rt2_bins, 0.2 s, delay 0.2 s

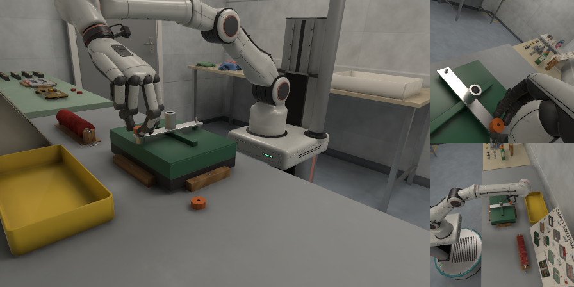R 697 95 938, 0 1 -100, -27 96 1, 24, tips 21 42 176, 34 90 178, 8 87 178, -14 60 80, -31 60 72. Camera 1016 686 1145, -65 -67 -35, -73 68 4

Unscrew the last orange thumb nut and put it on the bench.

0 128 128 129 128 128 75 178 128 126 128 128 130 128 128 131 128 128 127 131 128 127 132
